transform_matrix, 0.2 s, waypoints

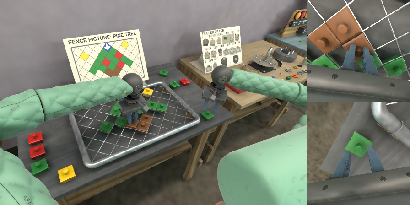R 445 -494 65, 0 0 -100, 82 57 0, 36. L 630 -127 69, 0 0 -100, 22 98 0, 16. Base. Camera 143 245 710, 53 -55 -65, -67 -73 7
right matrix: -0.571 0.821 -0.003 0.445 0.821 0.571 -0.003 -0.494 0.000 -0.004 -1.000 0.065; gripper: 0.036
left matrix: -0.977 0.215 -0.001 0.630 0.215 0.977 0.001 -0.127 0.001 0.000 -1.000 0.069; gripper: 0.016
base: 0.000 0.000 0.000

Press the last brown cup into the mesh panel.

right matrix: -0.572 0.820 -0.002 0.444 0.820 0.572 -0.003 -0.494 -0.001 -0.003 -1.000 0.041
left matrix: -0.975 0.223 0.000 0.628 0.223 0.975 -0.001 -0.126 0.000 -0.001 -1.000 0.055; gripper: 0.000
